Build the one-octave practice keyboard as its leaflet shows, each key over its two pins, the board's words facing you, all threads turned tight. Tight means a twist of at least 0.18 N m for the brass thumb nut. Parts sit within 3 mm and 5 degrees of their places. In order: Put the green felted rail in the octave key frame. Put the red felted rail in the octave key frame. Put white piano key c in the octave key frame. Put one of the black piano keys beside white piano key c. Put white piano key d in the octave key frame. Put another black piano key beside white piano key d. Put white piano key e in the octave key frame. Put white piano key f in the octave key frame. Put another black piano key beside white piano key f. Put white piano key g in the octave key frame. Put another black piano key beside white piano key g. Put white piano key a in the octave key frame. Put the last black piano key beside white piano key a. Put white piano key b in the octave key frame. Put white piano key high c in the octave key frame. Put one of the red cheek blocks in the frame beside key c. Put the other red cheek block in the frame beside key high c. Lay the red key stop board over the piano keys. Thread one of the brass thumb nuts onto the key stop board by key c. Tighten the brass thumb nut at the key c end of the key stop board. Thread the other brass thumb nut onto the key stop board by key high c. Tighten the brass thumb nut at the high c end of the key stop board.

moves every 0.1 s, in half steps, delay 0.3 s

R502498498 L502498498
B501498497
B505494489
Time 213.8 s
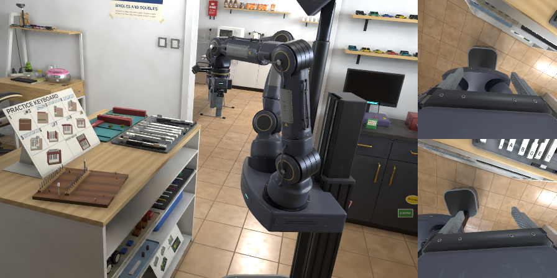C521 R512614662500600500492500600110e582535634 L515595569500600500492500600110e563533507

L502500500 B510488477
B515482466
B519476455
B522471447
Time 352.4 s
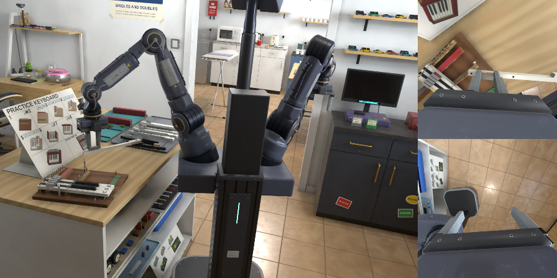C521 R641614671500600500600500506110e611535602 L392648581501600500583500556027e444544616

L443502411500560500500
L453506424500550500500
L466516444500538502500
L479526465498524502500
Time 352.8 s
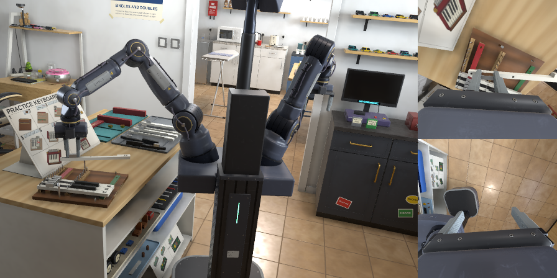C521 R641613671500600500600500506110e611535602 L377649559501600501600499507027e428556610

L490526483
L499522496500502500500
L502518500
L502512500
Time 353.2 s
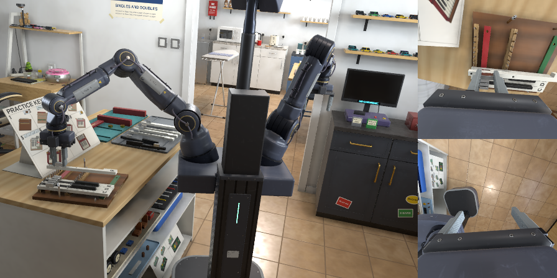C521 R641613671500600500600500506110e611535602 L373654552500600500600500492027e421563605

L502506500
hold
hold
hold
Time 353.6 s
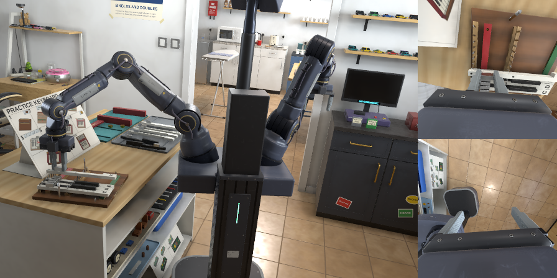C521 R641613671500600500600500506110e611535602 L373657552500600500600500492027e420565604

hold
hold
L502498502
hold
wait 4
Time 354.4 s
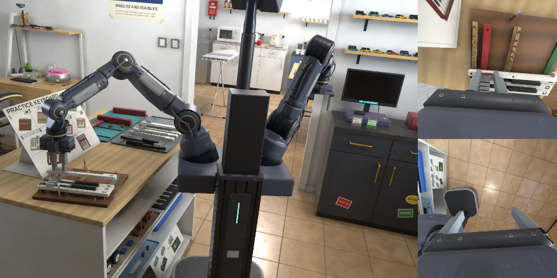C521 R641613671500600500600500506110e611535602 L373657552500600500600500492027e420565604

hold
L502500502
L500504502500502500500
L498508502
L498510500
L500510500
L502510500
L502510500
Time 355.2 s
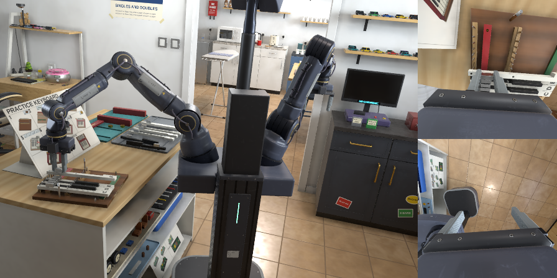C521 R641613671500600500600500506110e611535602 L373659553500600500600500491027e420566604

L502510500
L502510502500502500500
L502508502
L502508500
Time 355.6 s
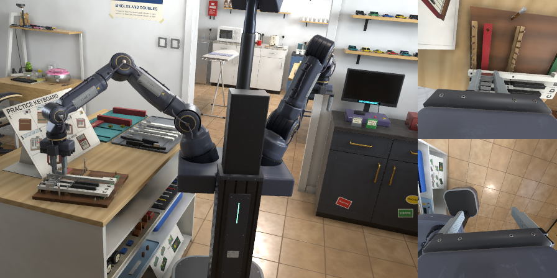C521 R641613671500600500600500506110e611535602 L373662553500600500600500491027e419567604

L502510500
L500510500
L500506500
L502502500
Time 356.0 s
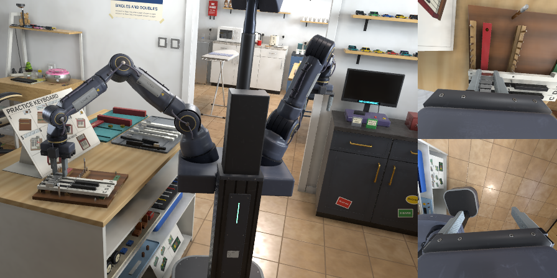C521 R641613671500600500600500506110e611535602 L373664553500600501600500490027e418568604

L502498500
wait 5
L500498502500502500510
L500498502500502500508
L502498500500500500500
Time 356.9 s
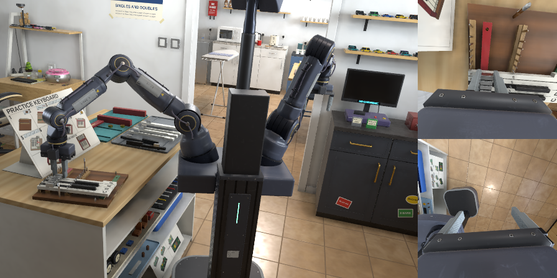C521 R641613671500600500600500506110e611535602 L373665553500600500600500490027e418568604

L502498500
hold
hold
hold
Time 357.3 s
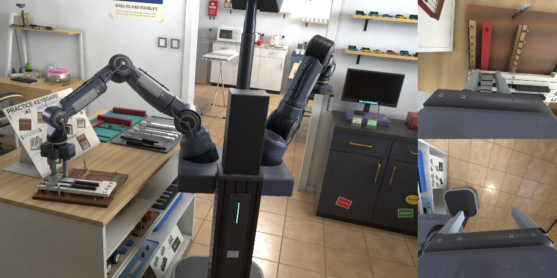C521 R641613671500600500600500506110e611535602 L373664553500600500599500490035e418568604

hold
L502484500
L503466504
L507448519
L516442540500502500500
L526456571
L532476597500504502500
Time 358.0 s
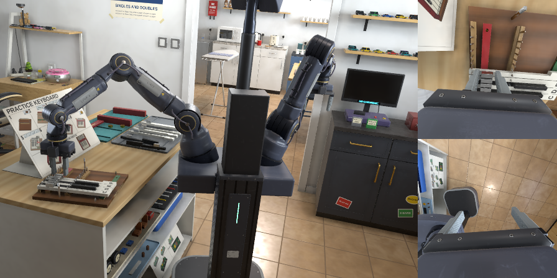C521 R641613671500600500600500506110e611535602 L373660554500600500599500490035e421564605

L535490610500506502500
L538496612
L538500614500504500500
L537500610500504500500
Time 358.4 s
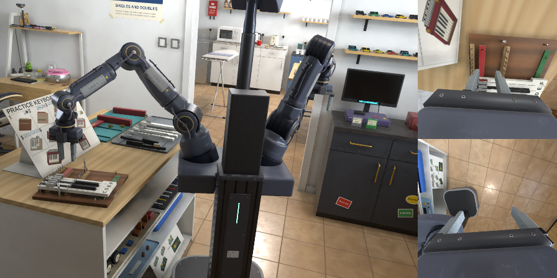C521 R641613671500600500600500506110e611535602 L378652570499600500599501488035e433552612

L538500612500504500500
L538498612500504500503
L538498614500506500500
L538500612500506500500
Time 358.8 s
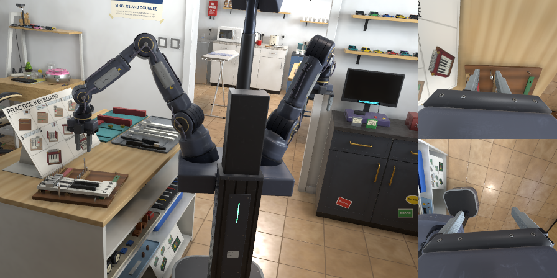C521 R641613671500600500600500506110e611535602 L386652595498600500599502485035e445543615

L535500610500504500500
L536498612500504502500
L538498614e511498521
L538500612500504500500
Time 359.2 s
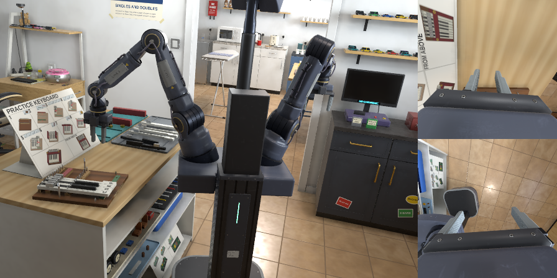C521 R641614671500600500600500506110e611535602 L393652619498600499598502481038e452540614

L538500612500506500500
L535500610
L536498612502504500500
L535500608502504500500
